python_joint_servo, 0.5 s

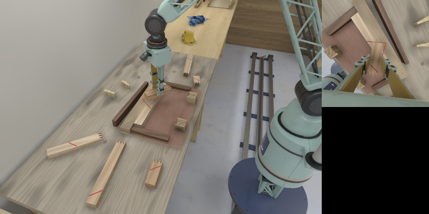R joints -8 27 106 -2 46 -39, 734 96 116, 1 -2 -100, 75 -66 2, 38. Torso joints 9. Base. Camera 412 946 786, 25 -71 -66, -94 -34 0
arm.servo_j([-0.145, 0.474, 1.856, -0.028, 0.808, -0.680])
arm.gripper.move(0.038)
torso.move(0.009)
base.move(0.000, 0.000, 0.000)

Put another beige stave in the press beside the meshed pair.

arm.servo_j([-0.311, 0.476, 1.875, -0.005, 0.788, -1.184])
arm.gripper.move(0.028)
